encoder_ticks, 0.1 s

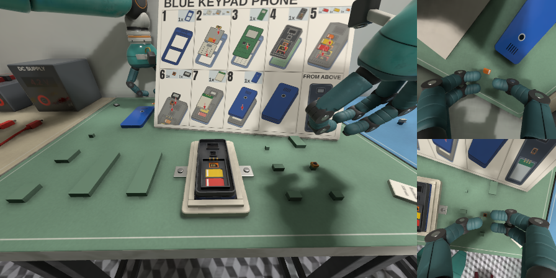R joints 85 57 -71 127 -112 80 -30, 422 -93 78, 31 12 -94, 49 -87 5, 12, tips 0 -15 129, 12 14 131, -12 14 131. L joints 76 49 -51 51 -105 91 155, 609 346 26, -1 0 -100, -76 65 0, 17, tips 0 18 130, 12 -16 131, -12 -17 130. Torso joints 469. Base. Head 17 34. Camera 192 25 187, 79 24 -56, 29 -96 0
3018,2695,1238,3490,771,2955,1707,12,0,-15,129,12,14,131,-12,14,131,2918,2608,1463,2633,853,3080,3808,17,0,18,130,12,-16,131,-12,-17,130,469,0,0,2048,2238,2439

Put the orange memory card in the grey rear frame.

3018,2695,1238,3490,771,2955,1707,12,0,-15,130,12,14,131,-12,14,131,2918,2602,1462,2625,852,3079,3816,17,0,18,129,12,-16,131,-12,-16,131,469,0,0,2048,2237,2439
